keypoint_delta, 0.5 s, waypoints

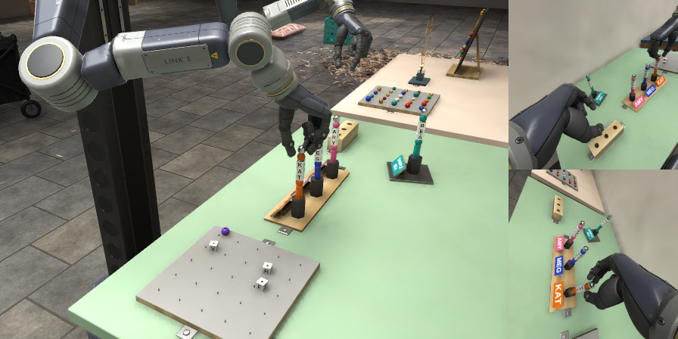R 87 341 736, 0 100 0, 88 0 47, 21, tips 15 28 125, 24 65 126, 6 65 126, -10 41 65, -21 39 59. L 241 282 1129, -21 91 -36, -63 15 76, 18, tips 15 -23 124, 15 -71 126, 6 -43 74, -10 -40 66, -21 -39 59. Base. Camera 487, 0 47 88, 100 0 0

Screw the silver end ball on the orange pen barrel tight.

R502499499531501484470500518t500500500i500499500m500500500r500500500l500500500 L500500500503500497497501503t500500500i500501499m500500500r500500500l500500500 B500500500
